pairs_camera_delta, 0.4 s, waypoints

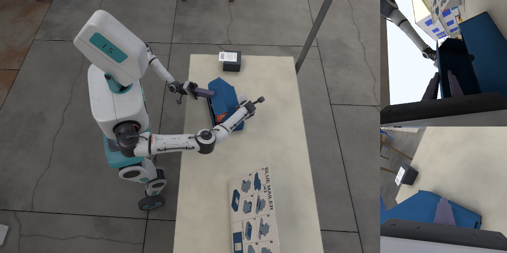R 291 -122 1551, 7 -13 99, 33 94 11, 0. L 129 -174 1509, 85 24 -47, 35 40 84, 27. Base. Camera 2208, -3 -48 -87

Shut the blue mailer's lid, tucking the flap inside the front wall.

R: position x=-1 y=+0 z=+0 rotation rx=-0.1 ry=-0.2 rz=+0.0 grip=+3 | L: position x=+0 y=+7 z=+14 rotation rx=-2.8 ry=-14.5 rz=+7.4 grip=+16 | base forward=+0 left=+0 turn_left=+0.0
